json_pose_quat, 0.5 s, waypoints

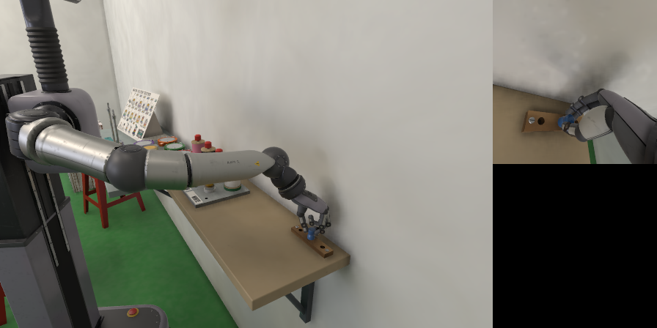R 693 -232 39, 0 0 -100, 98 -21 0, 11, tips 13 27 104, 20 50 105, 5 51 105, -9 34 54. Base. Camera 491 -835 462, 7 92 -38, 100 -7 -1
{"arm": {"position": [0.693, -0.232, 0.039], "rotation": [0.000, -0.777, -0.629, -0.002], "gripper": 0.011, "thumb": [0.013, 0.027, 0.104], "index": [0.020, 0.050, 0.105], "middle": [0.005, 0.051, 0.105], "ring": [-0.009, 0.034, 0.054]}, "base": [0.000, 0.000, 0.000]}

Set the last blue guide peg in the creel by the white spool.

{"arm": {"position": [0.693, -0.232, 0.063], "rotation": [0.000, -0.775, -0.632, -0.003], "gripper": 0.000, "thumb": [0.013, 0.038, 0.101], "index": [0.019, 0.044, 0.103], "middle": [0.005, 0.046, 0.103], "ring": [-0.009, 0.034, 0.050]}}
